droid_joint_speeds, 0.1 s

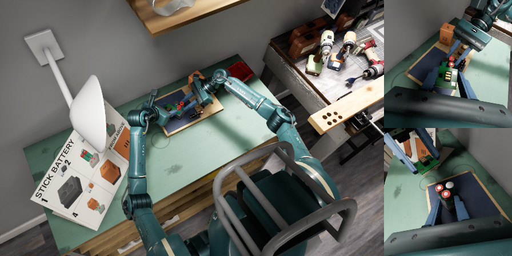R joints 64 28 -58 52 -71 70 -73, 623 -127 941, 11 77 -63, 99 -14 0, 30. L joints 51 3 -29 73 -124 75 -34, 606 -40 999, 29 -71 -65, -92 -39 1, 46. Torso joints 420. Base. Camera 27 227 2014, 39 -27 -88, -50 -87 4

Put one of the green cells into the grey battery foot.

[0.08, 0.23, 0.02, 0.19, -0.01, 0.08, 0.16, 0.37, 0.00, 0.00, 0.00, -0.01, 0.01, 0.00, -0.01, 0.62, 0.000, 0.000, 0.000, 0.00]
